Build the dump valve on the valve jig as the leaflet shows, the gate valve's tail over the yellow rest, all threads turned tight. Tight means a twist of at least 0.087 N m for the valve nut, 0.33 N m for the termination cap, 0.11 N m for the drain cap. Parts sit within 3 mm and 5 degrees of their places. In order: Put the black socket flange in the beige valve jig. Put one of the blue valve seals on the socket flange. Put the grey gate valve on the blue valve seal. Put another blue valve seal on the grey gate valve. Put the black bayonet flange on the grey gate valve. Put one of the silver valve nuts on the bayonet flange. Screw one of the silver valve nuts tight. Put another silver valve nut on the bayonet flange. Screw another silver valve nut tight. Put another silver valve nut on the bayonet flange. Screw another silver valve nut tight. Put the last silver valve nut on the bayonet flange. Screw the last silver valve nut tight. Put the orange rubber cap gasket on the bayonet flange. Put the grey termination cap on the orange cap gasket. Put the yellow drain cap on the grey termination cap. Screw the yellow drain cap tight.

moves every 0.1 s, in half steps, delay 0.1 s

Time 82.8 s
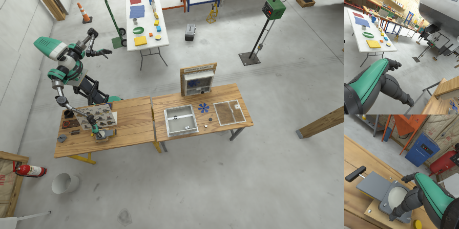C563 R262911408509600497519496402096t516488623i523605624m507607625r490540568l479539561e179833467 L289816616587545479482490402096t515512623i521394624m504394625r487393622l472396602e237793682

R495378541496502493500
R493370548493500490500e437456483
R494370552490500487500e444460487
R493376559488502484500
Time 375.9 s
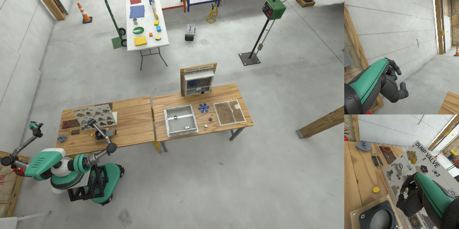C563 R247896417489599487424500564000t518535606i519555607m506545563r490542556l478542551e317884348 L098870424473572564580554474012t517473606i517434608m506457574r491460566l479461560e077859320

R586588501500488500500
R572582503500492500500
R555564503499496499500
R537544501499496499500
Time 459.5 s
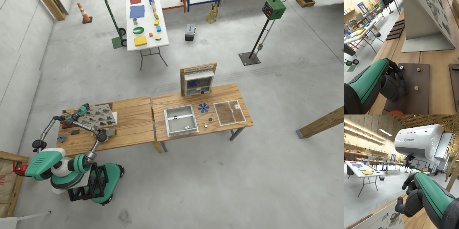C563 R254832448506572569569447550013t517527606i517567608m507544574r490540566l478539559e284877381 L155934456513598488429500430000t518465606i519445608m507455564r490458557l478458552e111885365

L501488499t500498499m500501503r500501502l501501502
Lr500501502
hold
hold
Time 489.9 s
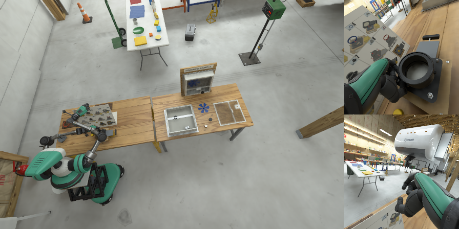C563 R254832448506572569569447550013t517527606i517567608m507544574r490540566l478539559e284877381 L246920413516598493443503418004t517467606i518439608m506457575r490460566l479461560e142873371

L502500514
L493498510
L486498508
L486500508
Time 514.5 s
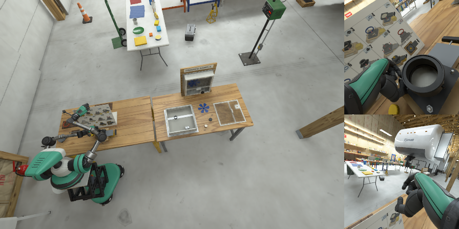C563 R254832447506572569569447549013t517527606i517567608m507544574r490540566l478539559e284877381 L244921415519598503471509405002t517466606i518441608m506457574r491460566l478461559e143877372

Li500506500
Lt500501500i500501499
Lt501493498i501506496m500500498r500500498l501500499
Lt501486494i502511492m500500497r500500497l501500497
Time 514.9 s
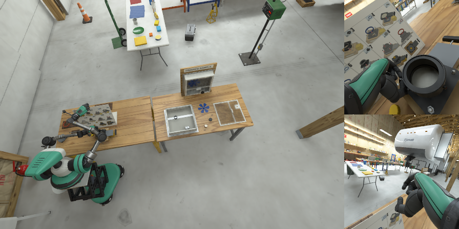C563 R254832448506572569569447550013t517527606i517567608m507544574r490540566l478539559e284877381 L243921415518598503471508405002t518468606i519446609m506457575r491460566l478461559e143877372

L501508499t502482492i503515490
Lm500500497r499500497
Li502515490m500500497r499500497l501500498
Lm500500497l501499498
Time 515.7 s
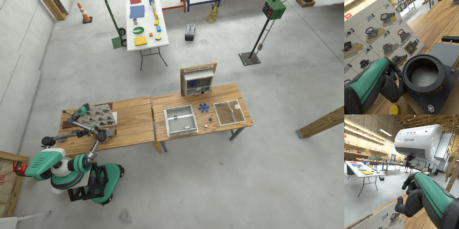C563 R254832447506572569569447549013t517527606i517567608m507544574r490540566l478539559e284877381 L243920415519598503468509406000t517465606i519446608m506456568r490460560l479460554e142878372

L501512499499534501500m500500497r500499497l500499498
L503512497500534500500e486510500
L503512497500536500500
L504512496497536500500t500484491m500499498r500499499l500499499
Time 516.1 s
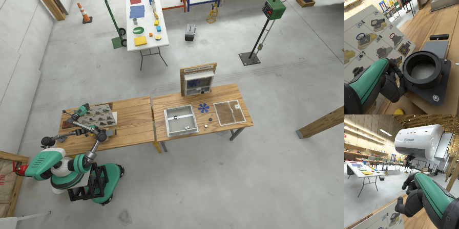C563 R254832448506572569569447550013t517527606i517567608m507544574r490540566l478539559e284877381 L243921415519598498447509415000t519465606i519446608m506456564r490459557l479459552e139880372

L504512496497534500500
L504510496499534501500
L504510496500536500500
L504510496500536500500
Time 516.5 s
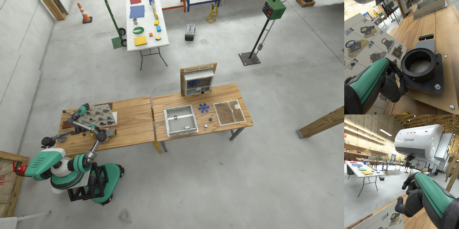C563 R254832448506572569569447550013t517527606i517567608m507544574r490540566l478539559e284877381 L243921415518598493426508433000t520465606i519446608m506455562r490458556l478458551e138884372

L504510496500534500500
L503510494499522501500
hold
hold
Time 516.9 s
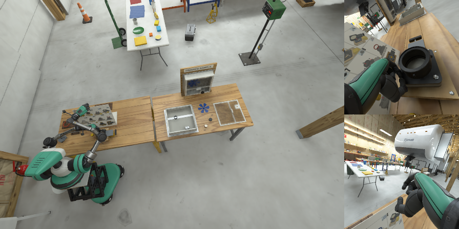C563 R254832448506572569569447550013t517527606i517567608m507544574r490540566l478539559e284877381 L244921415517598490416509447000t520464605i519446607m506455562r490458556l478458551e139887372

hold
L500500500500500500500
hold
L501500499
hold
L500500500
hold
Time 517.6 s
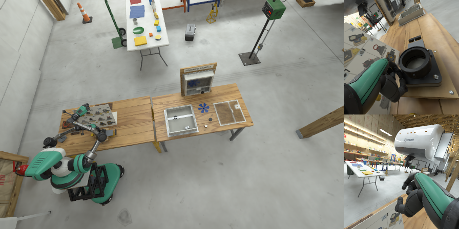C563 R254832448506572569569447550013t517527606i517567608m507544574r490540566l478539559e284877381 L244921415516598490415508448000t520464606i519446608m506455562r490458556l478458551e139887372

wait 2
Lt500488494i503512493r500499500
L500506497t500496498i501504498r500499500
L502510496t500501500i500499500r500501500
Lt500502500r500501500
L502510496t500503500i500498500
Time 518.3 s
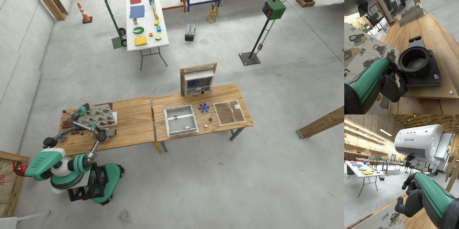C563 R254832448506572569569447550013t517527606i517567608m507544574r490540566l478539559e284877381 L243921415517598490415509447000t520465606i519445608m506455562r490458556l478458551e139887372

Lt499504501i499494500m500501502r500500502l501501502
L503508497t498505501i499493500m500501506r500501505l501501504
Lm500501509r500501505l501502505
Lt498501501m500501507r499501506l501502505
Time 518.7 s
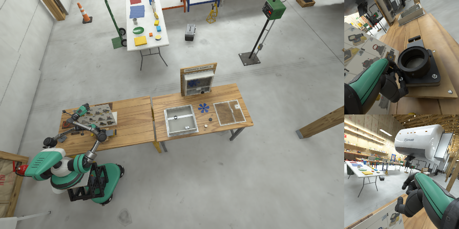C563 R254832447506572569569447549013t517527606i517567608m507544574r490540566l478539559e284877381 L243921415516598490415509448007t519470605i518438608m506457568r491459560l478460555e139887372

Lm500500506r499501505l501501504
Lm500500504r500500504l501500504
Li500502499m500499502r500500502l500500502
Lt500497500i501504498m500499498r500499498l500500498
Lt500498500m500500497r500500497l501500497
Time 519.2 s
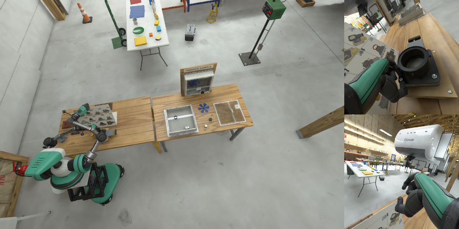C563 R254832447506572569569447549013t517527606i517567608m507544574r490540566l478539559e284877381 L243921415516598490415509447006t518469605i518438608m506457574r490460566l479461559e139887372

Lt500500502i500498501m500500501r500500501l501500501
hold
hold
Li499499500
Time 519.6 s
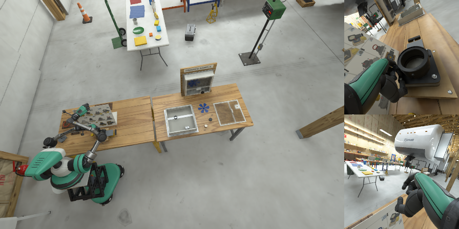C563 R254832447506572569569447549013t517527606i517567608m507544574r490540566l478539559e284877381 L244921415516598490415509448005t518467605i519438607m507457573r490460565l479461559e139887372

hold
Lt499501501
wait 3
Lt499505502i499496500
hold
hold
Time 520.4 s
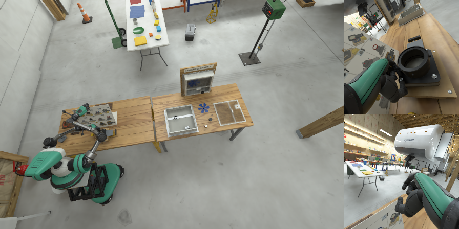C563 R254832447506572569569447549013t517527606i517567608m507544574r490540566l478539559e284877381 L243921415516598490415509447007t518469605i518437608m507457574r490460566l479461560e139887372

Lt500502501i500499500
L503504500
L503498500
L503488500
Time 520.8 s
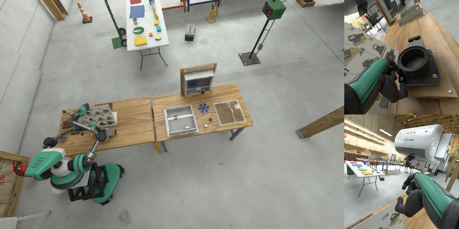C563 R254832448506572569569447550013t517527606i517567608m507544574r490540566l478539559e284877381 L243921415516598490415508447012t517473605i517433608m507457574r490460566l479461560e139887372

L503472500
L500462500
L499458499
L500464500
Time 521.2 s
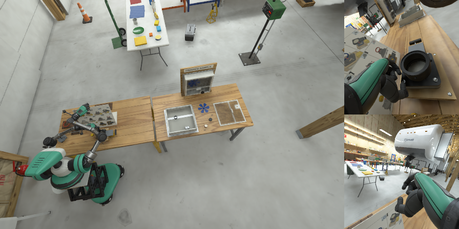C563 R254832448506572569569447549013t517527606i517567608m507544574r490540566l478539559e284877381 L244915415516598490415508447013t517473606i517433608m507456574r490460566l479461560e140885372

L500474500
L501488499
L501494499
hold
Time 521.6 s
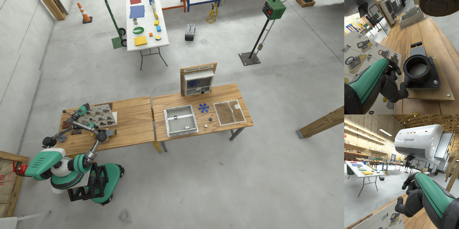C563 R254832448506572569569447550013t517527606i517567608m507544574r490540566l478539559e284877381 L244911415516598490415508448013t517473606i517433608m507456574r490460566l479461560e140883372

hold
hold
R484502498 L487492501
R463502496503500500500 L473482501501496499500
R431504494506502500500 L446464501506492494500e442484494
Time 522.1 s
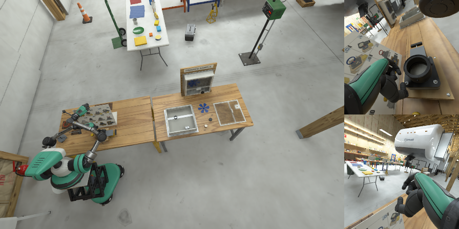C563 R253832448506572569569447549013t517527606i517567608m507544574r490540566l478539559e283877382 L242910415516598490415509447013t517473606i517433608m507456574r490460566l479461560e140882372

R404506492506502500500e462474512 L426452501509486492500e420480488
R387508489508502500500e479434495 L411444502512480489500e404482481
R386510490510504502500e486408483 L407446500513476488500e397486471
R386516490513506505500e468404481 L398444500519468485500
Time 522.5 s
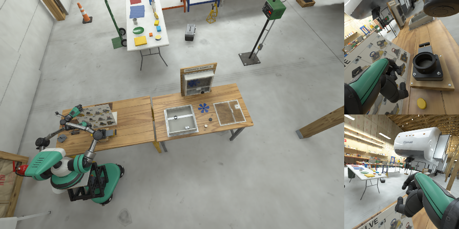C563 R230834446508567574570444544013t517527606i517567608m507544574r490540566l478539559e276866382 L225898416525597501425520437013t517473606i517433608m507456574r490460566l479461560e119879368

R373518491515506505500e438410484 L387444500527458482500e383490443
R363524492517504506500e414424488 L377448498533450480500
R360534498515504505500e395452495 L374458498534442481500
R364536502511500506500e390468494 L374460501537436484500
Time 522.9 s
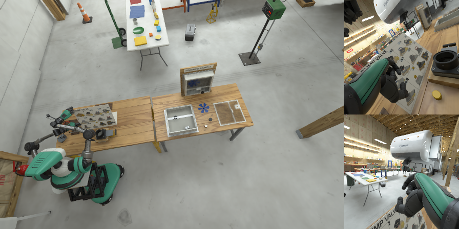C563 R206838445509560580573442535013t517527606i517567608m507544574r490540566l478539559e265853380 L203889416532590528449541424013t517473606i517433608m507456574r490460566l479461560e100878358

R373550502504496504500e394494499 L374468501537432487500
R384562506493488504500e408518505 L374474501533428488500
R392576511482480501500e428534508 L374476501529426489500
R406592517469470502500e456540512 L373486505521424491500
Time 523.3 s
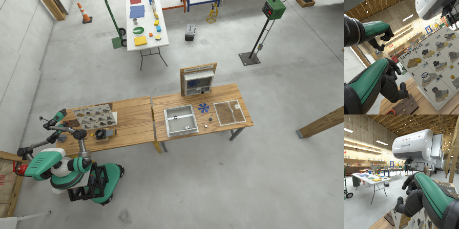C563 R177852447502562579572444541013t517527606i517567608m507544574r490540566l478539559e239852380 L173881418516575565499566425013t517473606i517433608m507456574r490460566l479461560e084879343

R423606521458464499500e477546516 L372492508514424489500
R444614523449460499500e498546521 L371496510509426486500
R461622526445460497500e508548520 L371500510505428482500
R478628526445464497500 L368506509502432479500
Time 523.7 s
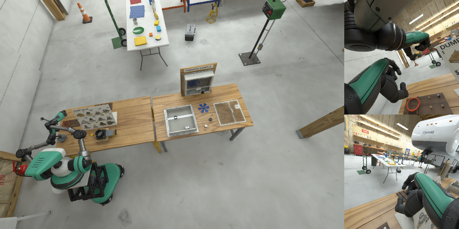C563 R164873450488581557559460570013t517527606i517567608m507544574r490540566l478539559e236859383 L149879419491569572537569438013t517473606i517433608m507456574r490460566l479461560e083880341

R491636525448468494500 L367512508501440477500
R501638524453472495500 L365518509501448477500
R511638523463478496500 L365522509501456477500
R518630519472486496500 L375524508502466482500
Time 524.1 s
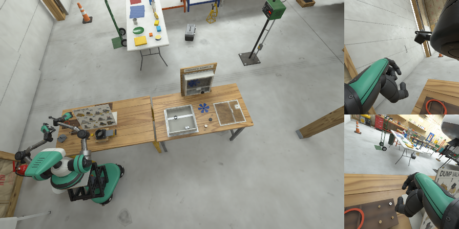C563 R162901454483596522541487590013t517527606i517567608m507544574r490540566l478539559e237872386 L120882421476571566569560461013t517473606i517433608m507456574r490460566l479461560e079883336

R521618516479490498500 L390522506503478486500e474508447
R517592512486494500500 L414518505503486492500e480502453
R513562507493496498500 L442514503502492496500
R507530504497498500500 L470506501500496497500
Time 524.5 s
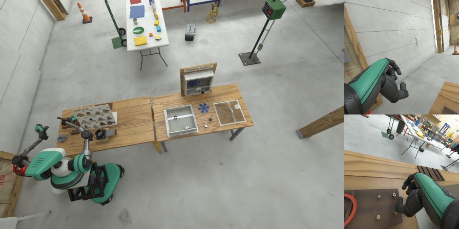C563 R165924456484598507535499594013t517527606i517567608m507544574r490540566l478539559e240884388 L099886422473572564580554473013t517473606i517433608m507456574r490460566l479461560e074885326

L487504498
hold
hold
hold
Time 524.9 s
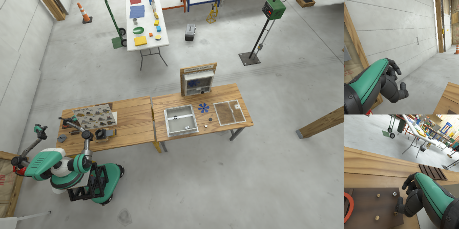C563 R166927457484598506534500594013t517527606i517567608m507544574r490540566l478539559e240885388 L096887422473573563581553473013t517473606i517433608m507456574r490460566l479461560e073885323

R497502500
R493506501
R490512504
R490518504
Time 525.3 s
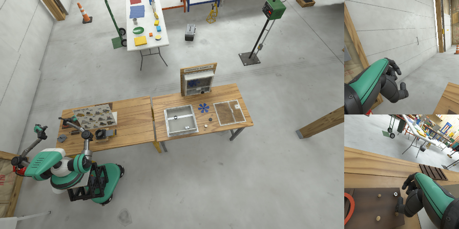C563 R165928457484598506535500594013t517527606i517567608m507544574r490540566l478539559e239886388 L096887422473573563580553473013t517473606i517433608m507456574r490460566l479461560e073885323

R491522503
R493524501
R496522501
R500520500501500499500
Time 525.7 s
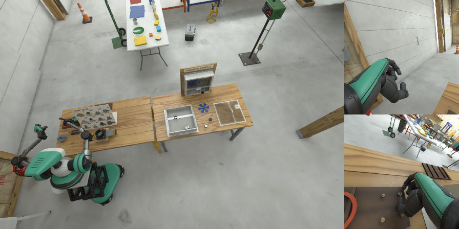C563 R163933458484598506534500594013t517527606i517567608m507544574r490540566l478539559e237888387 L096887422473573563580553473013t517473606i517433608m507456574r490460566l479461560e073885323

R500514500
R500508500
hold
hold
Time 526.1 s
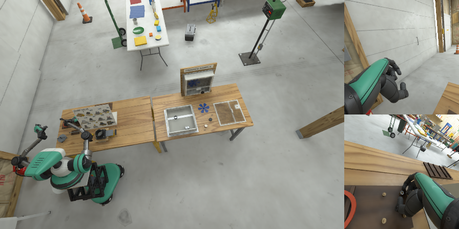C563 R163935458484599506534499594013t517527606i517567608m507544574r490540566l478539559e236889387 L096887422473573563580553473013t517473606i517433608m507456574r490460566l479461560e073885323

hold
Rt501505500i501495500
hold
Rt500504500i500495500
Rt500502500i501495500
Ri501495500
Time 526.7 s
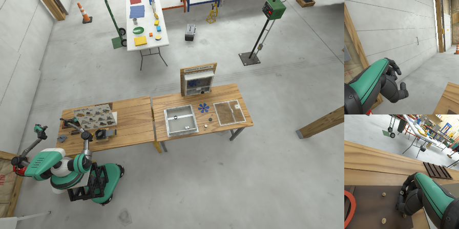C563 R163935458484599506534499594006t518532607i518562608m507544574r490540566l478539559e236889387 L096887422473573563580553473013t517473606i517433608m507456574r490460566l479461560e073885323

Rt500502500i501495500
Rt500503500i500495500
Rt500504500i500495500
Rt500499499i500499499
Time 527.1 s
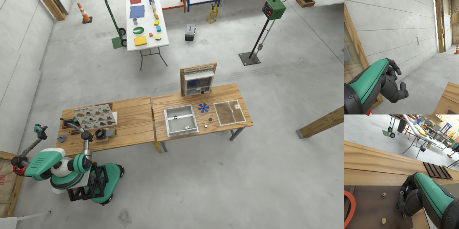C563 R163935458484599506534499594002t518534607i519557608m507544574r490540566l478539559e236889387 L096887422473573563580553473013t517473606i517433608m507456574r490460566l479461560e073885323

Rt500502498i500498498m500500499r500500499l501500499
Rt500504496i501496496m500500497r500500497l501500497
Rt501506497i501495497
Rt501506498i501494497m500500497r500500497
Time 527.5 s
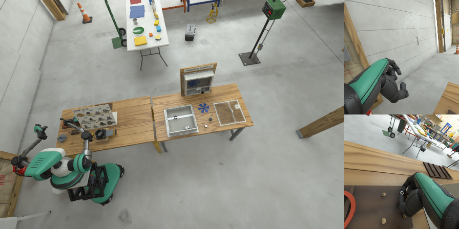C563 R163935458484599506534499594000t517535605i519556607m507544572r490540565l479539558e236889387 L096887422473573563580553473013t517473606i517433608m507456574r490460566l479461560e073885323

Rm500500497r500500497l501501497
Rm500500497
Rm500500497r500500497
Rm500500497r500500497l500500498
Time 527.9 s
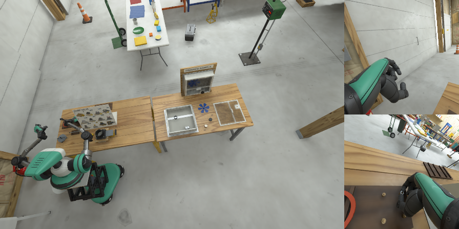C563 R163935458484599506534499594000t518535606i519555607m507544569r490540562l479540555e236889387 L096887422473573563580553473013t517473606i517433608m507456574r490460566l479461560e073885323

R499494499 L501490499
R497486497m500500497r500501497l500500498 L501474499
R492470491 L500452500501498501500
R482450481 L500432500
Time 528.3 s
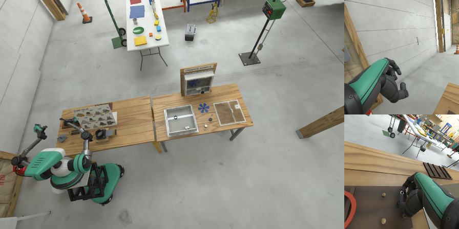C563 R163934458484599506534499594000t518535606i519555607m507544566r490540559l479540553e236889387 L096885422473573563580553473013t517473606i517433608m507456574r490460566l479461560e073885324

R471426470m500501498r500501498l500501499e484462498 L501428499
R461406457e479450495 L501440499e508478512
R459398442e475448491 L500462500
R461394430r499502499l500501499e476432487
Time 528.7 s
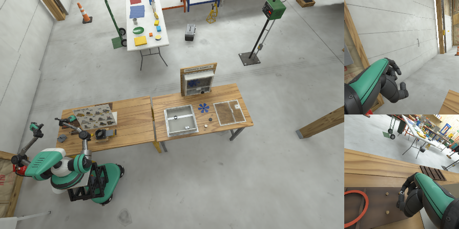C563 R158920452484598507534499594000t518535606i519555607m507545563r490542557l479541551e233882387 L097872422472572563580554474013t517473606i517433608m507456574r490460566l479461560e075881327

R470398419e489414483
R481404410e503422483 L501500499
R500414404
R520426399
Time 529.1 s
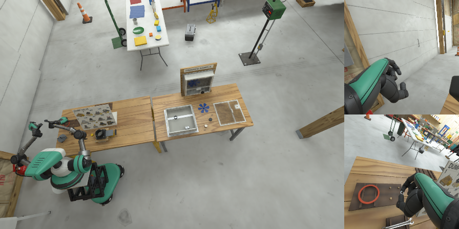C563 R151899436484598507535499594000t518535606i519555607m507545563r490543556l478542550e231867384 L096869422472572563580554474013t517473606i517433608m507456574r490460566l479461560e075880328

R542438399500500500500e554440490
R563450401e576414478
R586464410499502499500e591422474
R604478423e605440472
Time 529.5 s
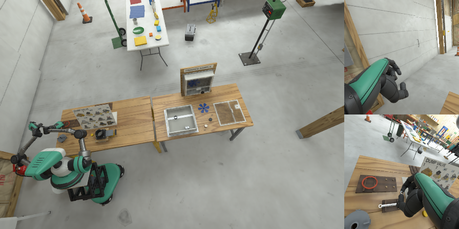C563 R161885413484598509535497594000t518535606i519555607m507545563r489543556l478542550e247850380 L097869422472572564580554474013t517473606i517433608m507456574r490460566l479461560e075880328

R609490443e605464474
R603496463e600486480
R583502477
R558500486
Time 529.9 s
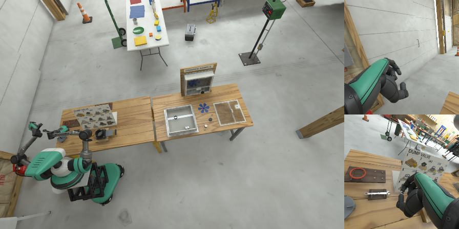C563 R180883402484598509535498593000t518535606i519555607m507545563r489543556l478542550e263846376 L097869422472572564580554474013t517473606i517433608m507456574r490460566l479461560e075880328

R533502494
R513500499
hold
hold
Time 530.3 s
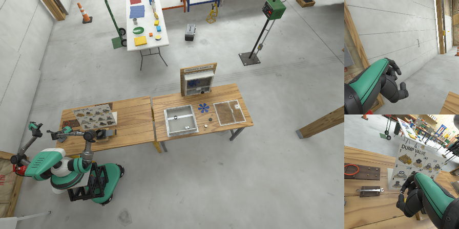C563 R188884400485599508535498594000t518535606i519555607m507545563r489543556l478542550e271847375 L097869422472572563580554474013t517473606i517433608m507456574r490460566l479461560e075880327

hold
hold
B500499499
B499493495
B498483487
